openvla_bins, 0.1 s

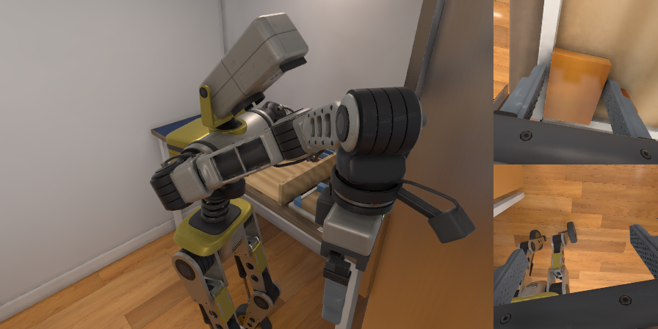R 129 140 390, 4 86 50, -53 44 -73, 110. L 366 218 1024, 3 87 50, 75 -35 56, 63. Base. Camera 748, -4 -86 -50

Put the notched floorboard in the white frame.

128 128 128 128 128 128 255 128 122 124 128 128 128 146 128 128 128
